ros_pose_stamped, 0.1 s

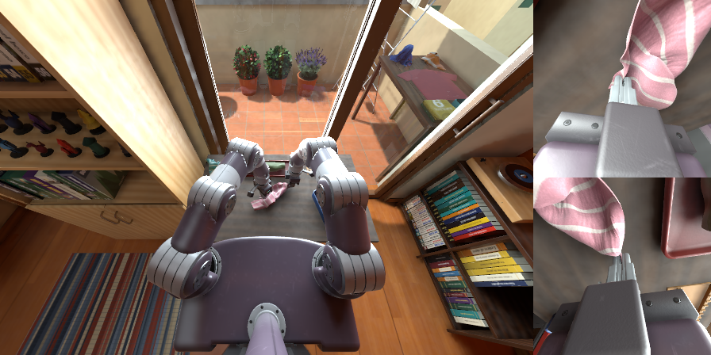R 514 -141 35, -1 0 -100, 100 0 -1, 3. L 456 16 14, -4 -4 -100, -76 -64 6, 2. Base. Head 0 57. Camera 12 -1 893, 54 0 -84, 0 -100 0
right_pose: {position: {x: 0.5141, y: -0.1412, z: 0.0348}, orientation: {x: -0.708, y: -0.707, z: 0.001, w: 0.003}}
right_gripper: {position: 0.0027}
left_pose: {position: {x: 0.4558, y: 0.0159, z: 0.0144}, orientation: {x: 0.907, y: -0.421, z: -0.012, w: 0.026}}
left_gripper: {position: 0.0020}
base: {forward: 0.0000, left: 0.0000, turn_left: 0.000}
head: {pan: 0.000, tilt: 1.001}

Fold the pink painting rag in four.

right_pose: {position: {x: 0.5142, y: -0.1416, z: 0.0382}, orientation: {x: -0.708, y: -0.707, z: 0.001, w: 0.003}}
right_gripper: {position: 0.0035}
left_pose: {position: {x: 0.4558, y: 0.0174, z: 0.0169}, orientation: {x: 0.902, y: -0.431, z: -0.009, w: 0.019}}
left_gripper: {position: 0.0029}
base: {forward: 0.0000, left: -0.0001, turn_left: 0.000}
head: {pan: -0.002, tilt: 1.001}
